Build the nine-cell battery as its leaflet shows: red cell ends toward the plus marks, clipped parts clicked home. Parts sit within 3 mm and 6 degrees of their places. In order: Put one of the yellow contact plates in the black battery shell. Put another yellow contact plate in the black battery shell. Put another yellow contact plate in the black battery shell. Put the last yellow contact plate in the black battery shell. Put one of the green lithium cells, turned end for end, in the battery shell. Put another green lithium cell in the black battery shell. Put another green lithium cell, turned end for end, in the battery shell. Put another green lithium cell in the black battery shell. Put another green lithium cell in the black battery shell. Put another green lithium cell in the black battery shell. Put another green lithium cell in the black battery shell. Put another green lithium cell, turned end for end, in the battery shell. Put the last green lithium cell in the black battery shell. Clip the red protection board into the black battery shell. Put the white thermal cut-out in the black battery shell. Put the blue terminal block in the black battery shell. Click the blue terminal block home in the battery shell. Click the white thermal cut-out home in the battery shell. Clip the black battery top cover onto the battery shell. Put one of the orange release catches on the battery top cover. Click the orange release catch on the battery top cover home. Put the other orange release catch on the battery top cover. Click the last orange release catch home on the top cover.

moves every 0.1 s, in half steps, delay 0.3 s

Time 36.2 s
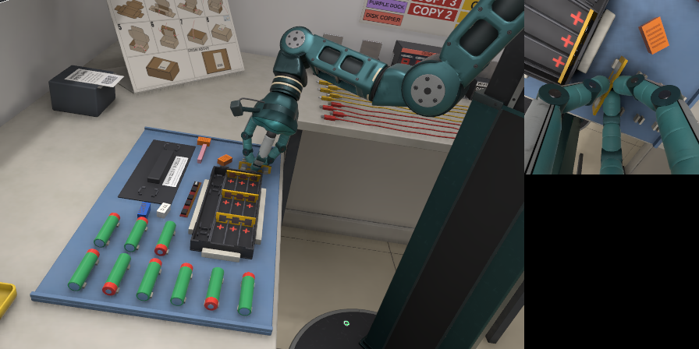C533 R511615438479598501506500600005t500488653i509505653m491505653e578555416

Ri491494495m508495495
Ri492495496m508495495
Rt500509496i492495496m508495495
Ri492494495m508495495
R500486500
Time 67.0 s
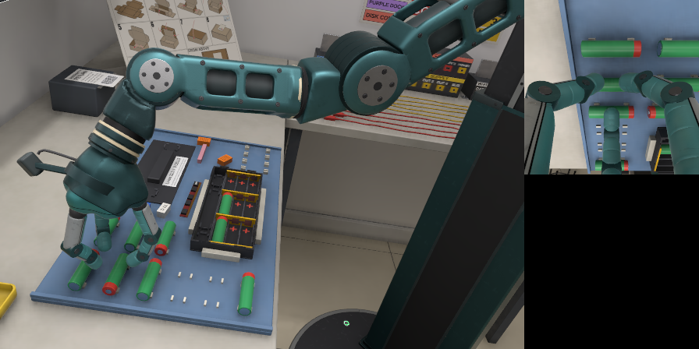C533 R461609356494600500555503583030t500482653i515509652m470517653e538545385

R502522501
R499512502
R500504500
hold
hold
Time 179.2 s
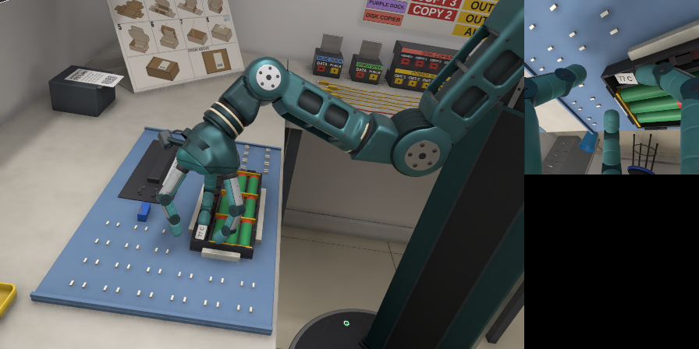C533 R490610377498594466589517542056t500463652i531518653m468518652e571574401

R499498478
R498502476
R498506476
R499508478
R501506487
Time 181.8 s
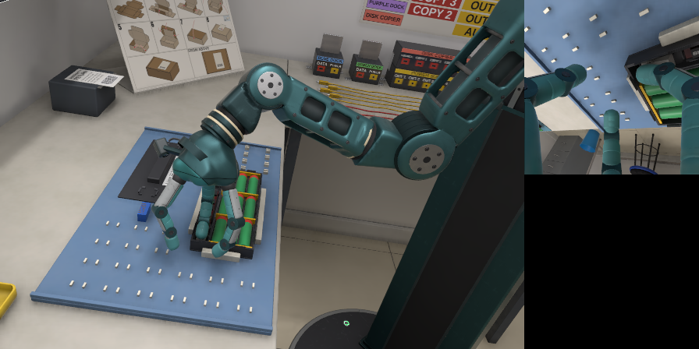C533 R490610369498594466589517542057t500463652i532519653m468518652e571574398

R501498526
R499502525
R499508521
R501512514
R500512507
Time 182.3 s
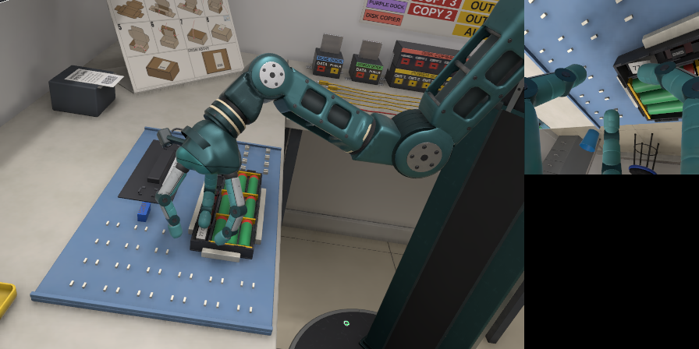C533 R490608374498594466589517542058t500463652i533519653m468518652e571574400

R499512502
R500508500
hold
hold
R498498499
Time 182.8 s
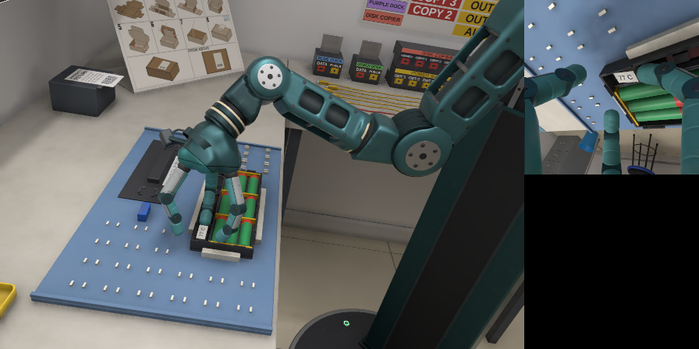C533 R490611377498594466589517542057t500463652i532519653m468518652e571574401

R498498496
hold
R499498497
R499498497
R499500497
R500500496
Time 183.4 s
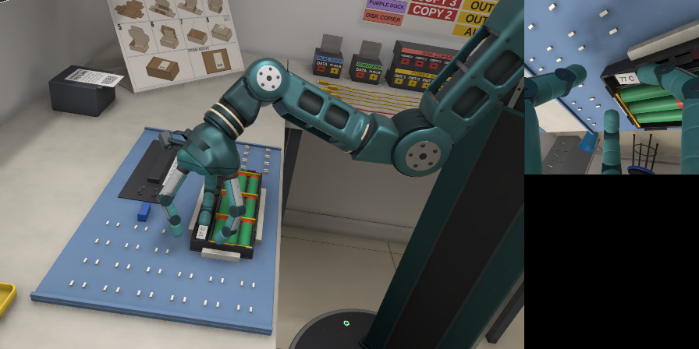C533 R490611377498594466589517542057t500463652i532519653m468518652e571574401

hold
hold
Ri499499499
hold
Ri498499499
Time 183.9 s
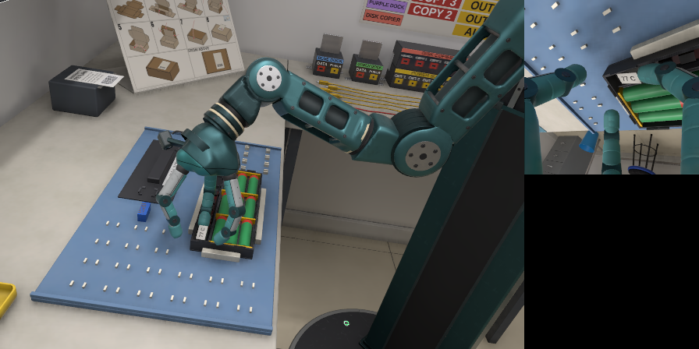C533 R490611376498594466589517542058t500463652i533519653m468518652e571574401

hold
R500500500
R501498503i499499500
R500496504
R498492503
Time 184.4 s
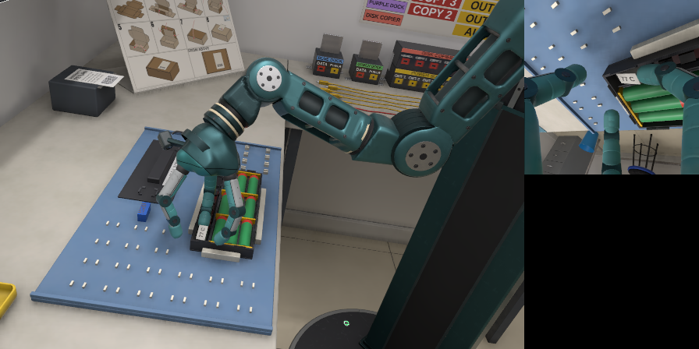C533 R490611376498594466589517542057t500463652i532519652m468518652e571574401

R498488499
R499488495i501500500
R498490487
R500492481
R500496477
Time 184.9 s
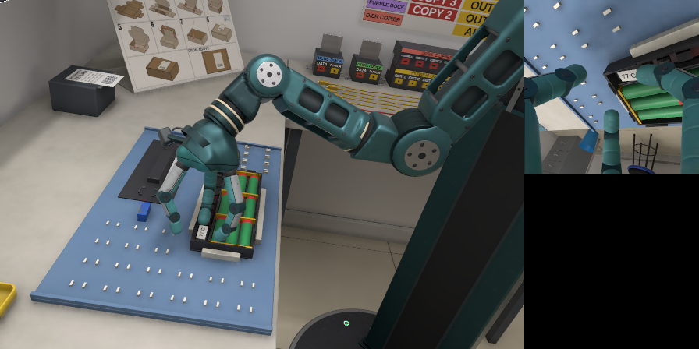C533 R490609377498594466589517542056t500463652i531518652m468518652e570574401

R500500477
R499506478
R499508483
R500508488
R501508494
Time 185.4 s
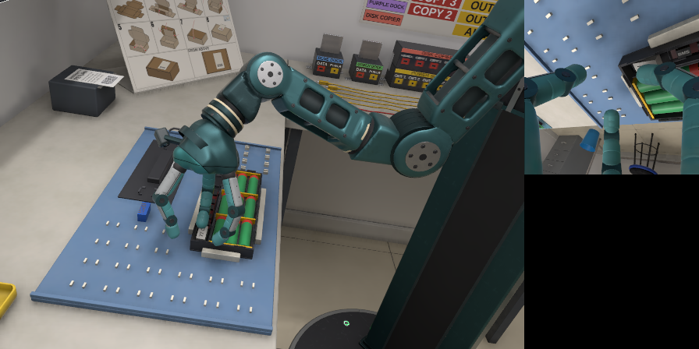C533 R489607372498594466589517542057t500463652i532518652m468518652e570574399

R501506498
R500504500
R500504500
hold
hold
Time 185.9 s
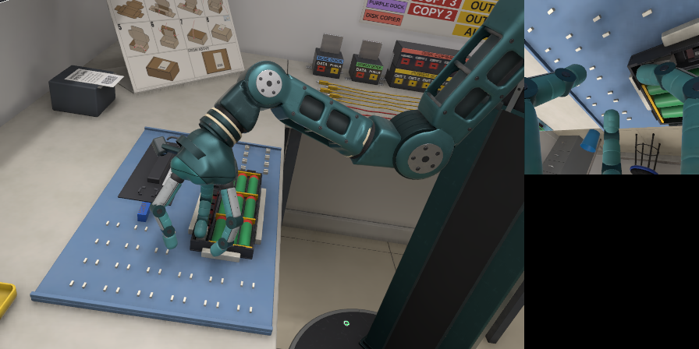C533 R489610369498594466589517542057t500463652i532518652m468518652e570574398

R503500499
hold
R503500499
hold
R502500501
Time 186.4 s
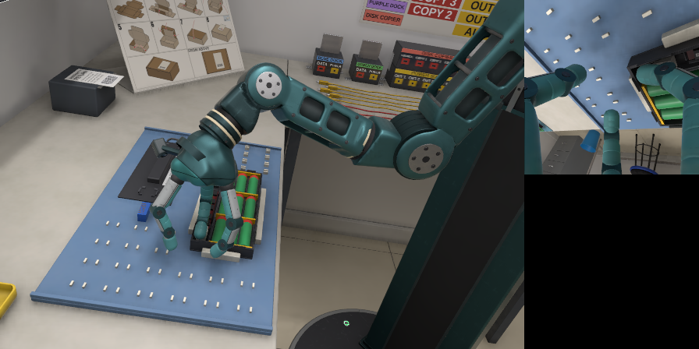C533 R489610369498594466589517542057t500463652i532518652m468518652e570574398

R502498501
R500494500
R500492504
R500490507
R499490513
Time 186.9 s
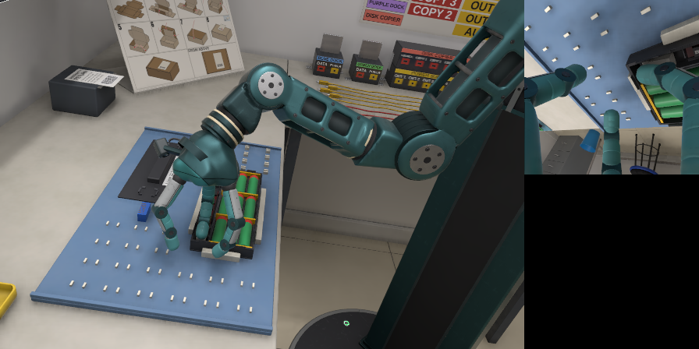C533 R490610369498594466589517542057t500463652i532518652m468518652e571574398

R499490521
R501496526
R501502526
R501508522
R501512514
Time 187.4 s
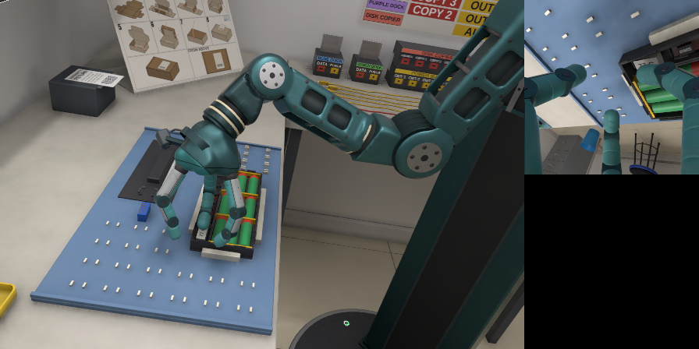C533 R490607372498594466589517542057t500463652i532518652m468518652e570574399

R500512507
R501512503
R500508500
R500504500
hold
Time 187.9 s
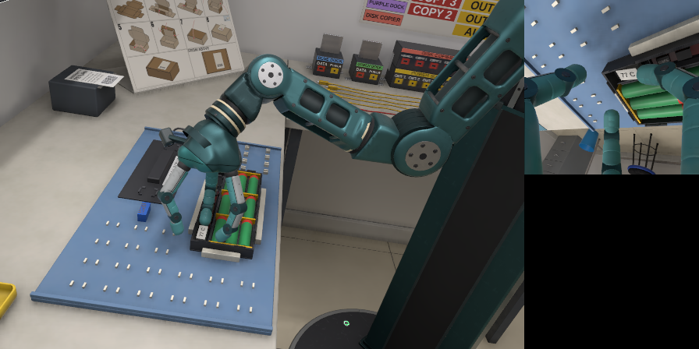C533 R490610377498594466589517542057t500463652i532518652m468518652e571574401

hold
R500498500
R501496503
R501494503
R500492500
R499490497
R498490492
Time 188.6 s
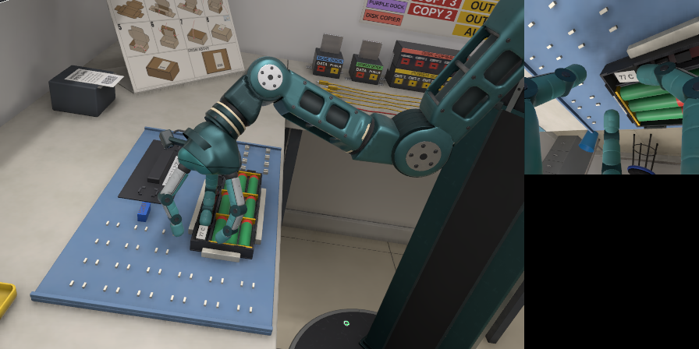C533 R490610377498594466589517542057t500463652i532518652m468518652e571575401

R499492486
R500494481
R499498478
R499502478
R499506478
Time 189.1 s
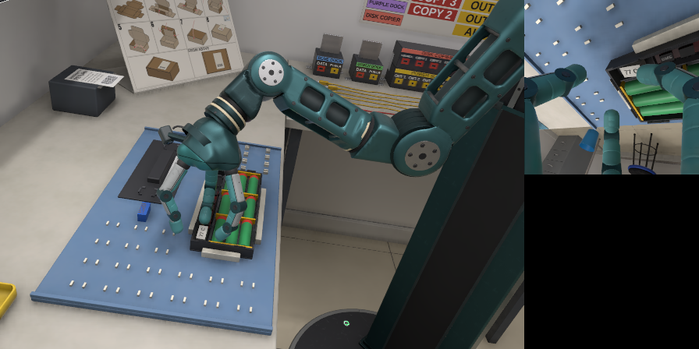C533 R490608375498594466589517542057t500463652i532518652m468518652e571574400

R499508483
R499508490
R500506496
R500506500
hold
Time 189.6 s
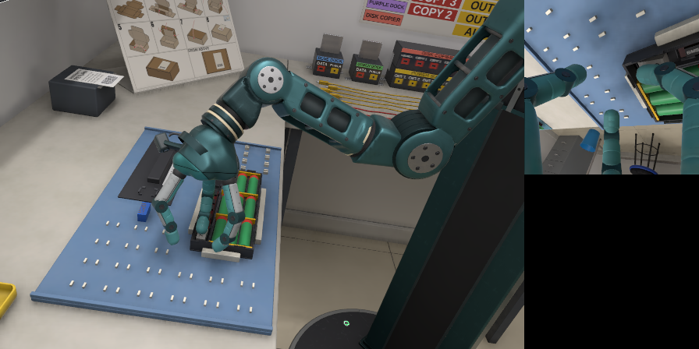C533 R490609370498594466589517542057t500463652i532518652m468518652e570574399

R500504500
hold
R502502501i500500501
hold
R501502503i501501501
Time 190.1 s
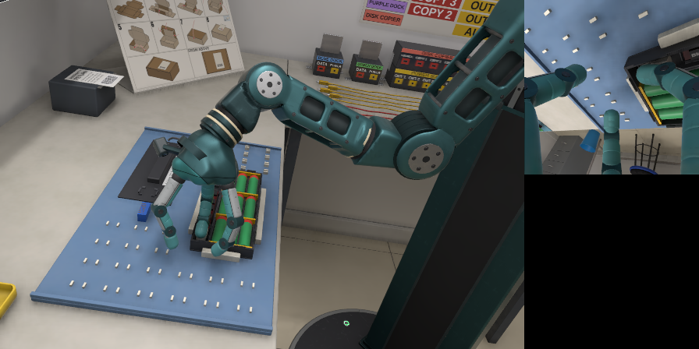C533 R489610370498594466589517542057t500463652i532518652m468518652e571574398

R502502504
R502502504
Ri503502501
Ri504502501
hold
